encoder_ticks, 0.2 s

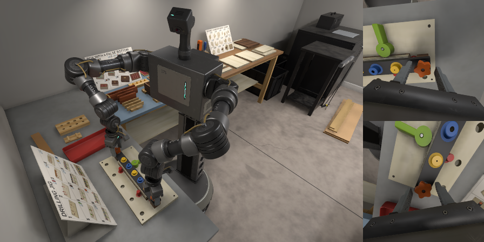R joints 98 17 -122 114 -60 -4 70, 440 -144 84, 0 0 -100, 91 41 0, 58. L joints 100 24 -126 101 -57 3 -44, 513 210 85, 0 0 -100, 49 87 0, 58. Torso joints 785. Base. Camera 865 589 948, -63 -45 -63, -61 79 4
3169,2241,661,3350,1367,2001,2844,58,3186,2319,618,3202,1396,2083,1549,58,785,0,0,2048

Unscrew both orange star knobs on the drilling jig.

3169,2242,661,3351,1367,2001,2843,18,3186,2318,618,3202,1396,2083,1550,18,785,0,0,2048
